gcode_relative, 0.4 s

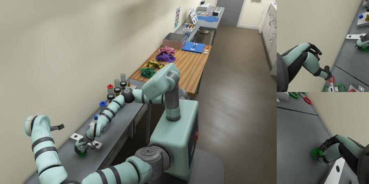R 540 127 828, 0 0 -100, 94 35 0, 22, tips 13 22 105, 18 57 105, 4 57 106. L 575 296 1076, 0 0 -100, -90 44 0, 29, tips 13 -11 91, 13 -68 92, 5 -36 62. Base. Camera -52 687 1764, 33 -76 -56, -91 -40 2

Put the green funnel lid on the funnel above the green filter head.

T1 G91 G1 X-0.2 Y0.3 Z-2.2 A0.0 B0.0 C0.0 S0.0
T1 M100 (thumb) 0.2 5.0 0.0
T1 M100 (index) 0.0 -6.3 0.1
T1 M100 (middle) 0.0 -6.5 0.1
T2 G91 G1 X0.0 Y0.0 Z0.0 A0.0 B0.0 C0.0 S28.6
